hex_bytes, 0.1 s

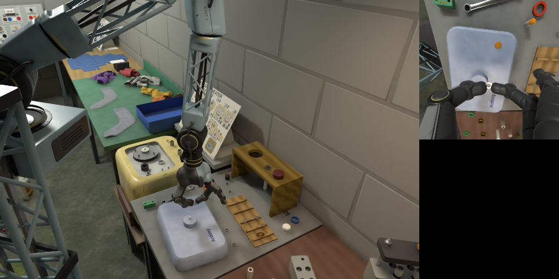R -50 757 812, 0 100 -1, 91 0 41, 7, tips 0 -17 158, 30 100 173, 0 14 160, -30 100 173. Camera 878, 0 52 85, 100 0 0

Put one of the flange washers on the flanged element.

9637EA8128097FF6E3FFF800800800800800800800800800800800800
